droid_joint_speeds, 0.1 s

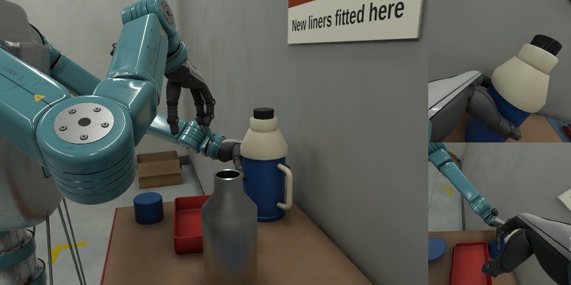R joints 59 43 -40 131 61 -91 28, 428 -137 231, 0 0 -100, 78 63 0, 74, tips 15 2 124, 22 91 125, 4 91 125. L joints 55 7 -70 66 4 -11 122, 597 -131 100, 10 -94 -34, -99 -10 0, 92, tips 16 10 123, 21 -100 126, 5 -96 126. Torso joints 307. Base. Camera 299 -812 379, 25 93 -27, 96 -27 -4

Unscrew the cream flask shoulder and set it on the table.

[0.56, -0.31, -0.05, -0.67, -0.16, -0.36, 0.23, 0.23, 0.000, 0.000, 0.000, 0.000, 0.000, 0.000, 0.000, 0.000, 0.000, 0.00, 0.00, 0.00, 0.00, 0.00, 0.00, 0.00, 0.20, 0.000, 0.000, 0.000, 0.000, 0.000, 0.000, 0.000, 0.000, 0.000, 0.000, 0.000, 0.000, 0.00]
